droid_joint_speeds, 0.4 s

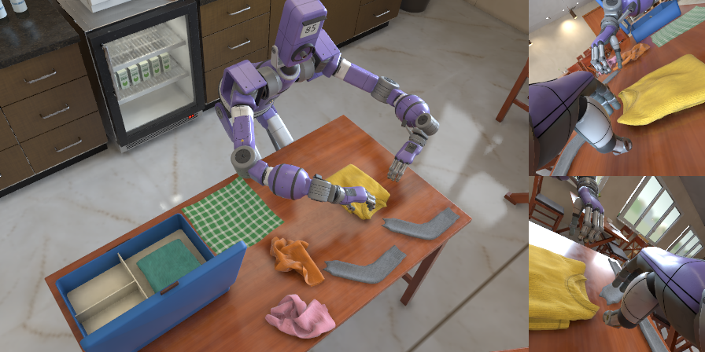R joints 110 39 -67 71 113 -49 -47, 683 -98 99, 19 35 -92, 43 81 40, 41, tips 15 19 124, 21 75 125, 4 75 126, -13 76 122. L joints 104 37 -52 67 109 -71 -57, 644 129 87, 8 -31 -95, -25 92 -32, 51, tips 15 -14 125, 21 -80 125, 4 -80 126, -13 -81 121. Torso joints 260. Base. Camera 1261 -1038 1486, -49 41 -77, 61 79 3

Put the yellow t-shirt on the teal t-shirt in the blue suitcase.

[-0.11, -0.02, 0.15, -0.13, 0.27, -0.59, -0.60, 0.57, 0.000, 0.000, 0.000, 0.000, 0.000, 0.000, 0.000, 0.000, 0.000, 0.000, 0.000, 0.000, -0.14, -0.06, 0.10, -0.10, 0.18, -0.11, -0.36, 0.46, 0.000, 0.000, 0.000, 0.000, 0.000, 0.000, 0.000, 0.000, 0.000, 0.000, 0.000, 0.000, 0.000, 0.000, 0.000, 0.000]
